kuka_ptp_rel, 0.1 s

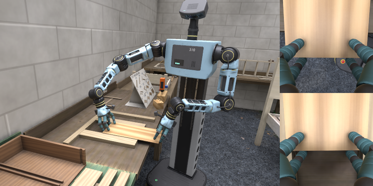R joints 58 49 -89 60 107 -65 -18, 478 -315 816, -13 36 -92, 94 33 0, 75, tips 19 -46 131, 19 46 131, -19 45 131, -19 -46 132. L joints 2 8 -38 101 19 -78 58, 370 -12 816, 13 -35 -93, -94 -34 0, 76, tips 19 46 131, 19 -46 131, -19 -46 131, -19 46 131. Torso joints 794. Base. Camera 1227 416 1376, -79 -53 -31, -57 82 4

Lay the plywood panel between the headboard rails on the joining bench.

R: PTP_REL {A1 0.41, A2 0.64, A3 0.09, A4 1.04, A5 -0.20, A6 -0.33, A7 0.59}
R: SET_ring({ring_x 0.0, ring_y -0.1, ring_z -1.1})
L: PTP_REL {A1 0.05, A2 0.02, A3 0.06, A4 0.92, A5 0.01, A6 -0.90, A7 0.25}
L: GRIP(75.7)
